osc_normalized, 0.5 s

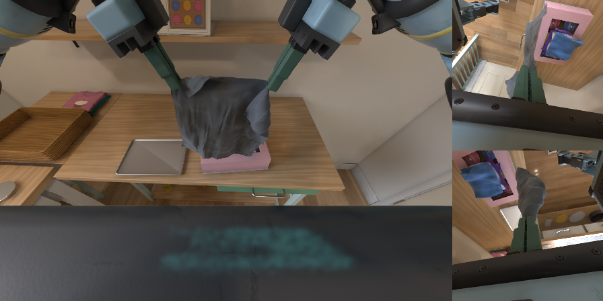R 368 -92 426, 1 35 -94, -100 0 -1, 1. L 371 99 427, 0 -35 -94, 100 1 -1, 2. Base. Head 0 52. Camera 90 0 573, 62 0 -79, 0 -100 0

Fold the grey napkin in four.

[0.000, 0.000, 0.000, 0.000, 0.000, 0.000, 1.00, 0.000, 0.000, 0.000, 0.000, 0.000, 0.000, 1.00, 0.000, -0.553, -0.001, 0.000, 0.000]
